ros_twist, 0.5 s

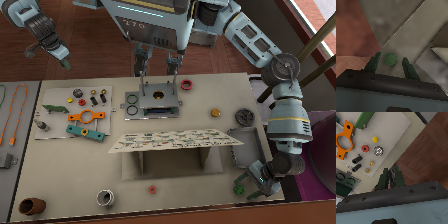R 330 -300 143, 0 0 -100, -34 -94 0, 17. L 603 544 46, 38 -32 -87, -64 -77 0, 60. Base. Camera 767 255 866, -43 -9 -90, -27 96 4

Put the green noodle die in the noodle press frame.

right_twist: {linear: {x: 0.000, y: 0.000, z: 0.000}, angular: {x: 0.00, y: 0.00, z: 0.00}}
right_gripper: {position: 0.017}
left_twist: {linear: {x: -0.001, y: -0.002, z: -0.056}, angular: {x: 0.00, y: -0.01, z: 0.00}}
left_gripper: {position: 0.061}
cmd_vel: {linear: {x: 0.000, y: 0.000}, angular: {z: 0.000}}
